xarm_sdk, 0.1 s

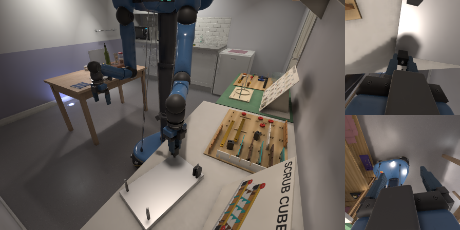R 396 -237 915, 0 0 -100, 0 -100 0, 94. L 581 370 897, 0 0 -100, 92 -38 0, 27. Base. Camera 1072 574 1400, -78 -34 -53, -41 91 1
right.set_servo_cartesian([395.6, -237.4, 915.2, 180.0, -0.2, 0.0])
right.set_gripper_position(850)
left.set_servo_cartesian([581.5, 369.6, 897.2, -179.9, 0.0, 67.7])
left.set_gripper_position(248)
base.move(0.0, 0.0, 0.0)

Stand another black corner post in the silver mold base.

right.set_servo_cartesian([395.5, -237.2, 915.2, 180.0, -0.2, 0.0])
left.set_servo_cartesian([581.7, 369.6, 891.9, -179.9, -0.1, 67.7])
left.set_gripper_position(4)
